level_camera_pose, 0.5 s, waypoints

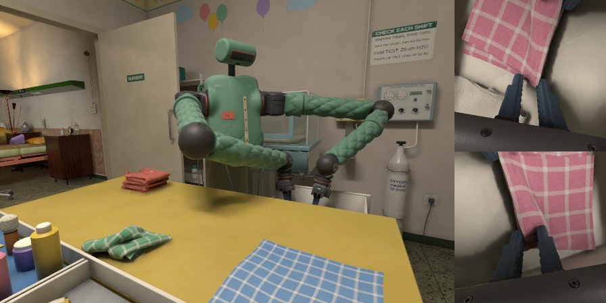R 268 416 985, 6 95 -30, -52 -23 -82, 19. L 358 416 933, -29 95 -9, 45 22 87, 19. Base. Camera 1143, 0 16 99, 100 2 0
R567604496506595470448477418019 L590604483471595491545522587019 B500500500

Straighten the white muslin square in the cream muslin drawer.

R569603499509596475448483416028 L591603486474596496546517587028
